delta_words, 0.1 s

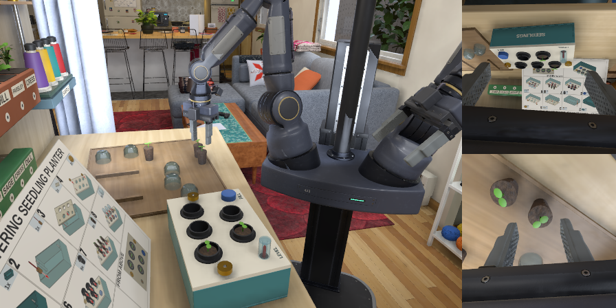R -91 406 1022, 0 100 0, 84 0 -54, 48. L 320 240 586, -68 73 -6, 8 0 -100, 110. Base. Camera 1364, 1 41 91, 100 -2 0

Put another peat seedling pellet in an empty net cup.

R right 1 down 23 near 2 L right 0 B500500500
